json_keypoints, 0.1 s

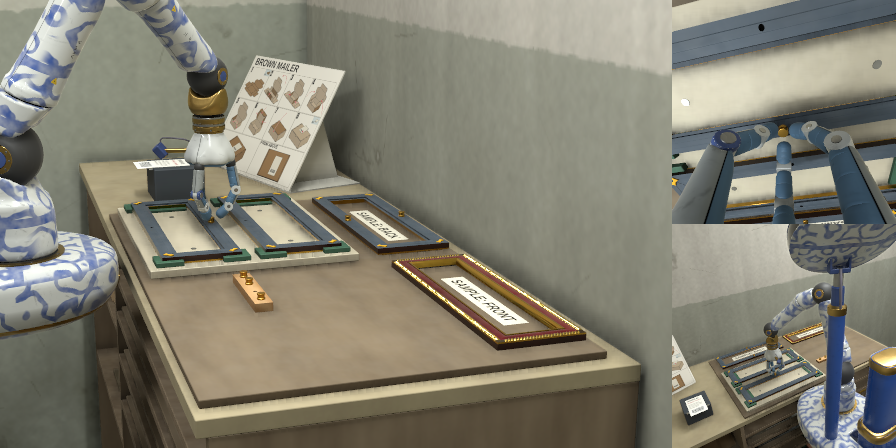R 417 132 65, 0 0 -100, 66 75 0, 16, tips 0 -16 147, 13 8 147, -14 8 147. Base. Camera 26 -1866 554, 29 92 -25, 95 -30 0
{"arm": {"points": [417.3, 131.9, 185.3, 405.0, 118.6, 65.3, 428.9, 145.7, 65.3], "thumb": [0.0, -16.4, 146.7], "index": [13.4, 8.1, 146.8], "middle": [-14.0, 8.1, 146.8]}, "base": [0.0, 0.0, 0.000]}

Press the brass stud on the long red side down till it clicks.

{"arm": {"points": [417.3, 132.2, 191.1, 404.8, 118.6, 71.1, 429.1, 146.3, 71.1], "thumb": [0.0, -16.5, 146.7], "index": [13.9, 8.2, 146.8], "middle": [-14.5, 8.3, 146.8]}, "base": [0.0, 0.1, 0.000]}
